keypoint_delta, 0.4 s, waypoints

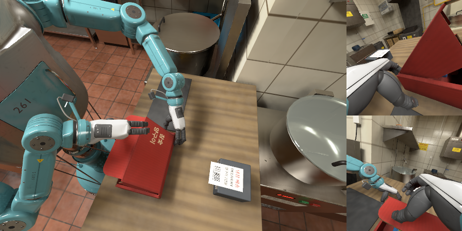R -125 438 230, 31 82 49, 95 -24 -21, 58, tips 15 10 124, 21 83 125, 4 83 125. L -13 605 271, -29 93 -24, -54 5 84, 71, tips 15 -4 124, 21 -89 125, 4 -89 125. Camera 649, 0 85 52, 100 1 0

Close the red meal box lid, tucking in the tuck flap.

R511513497483500502494509499t498500500i500500500m500500500 L500500500502500496497500504t500500500i501501500m500500500
